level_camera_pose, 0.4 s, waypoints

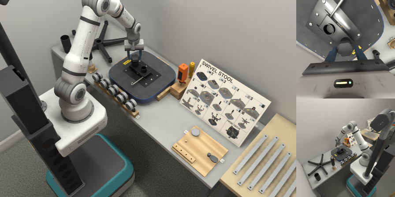R -80 1134 1211, 0 100 -1, -100 0 -7, 57. Base. Camera 1965, 0 79 62, 100 0 0
R480783553500600499400500493057 B500500500

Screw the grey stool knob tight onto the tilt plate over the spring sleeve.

R480783553500600499454499411057
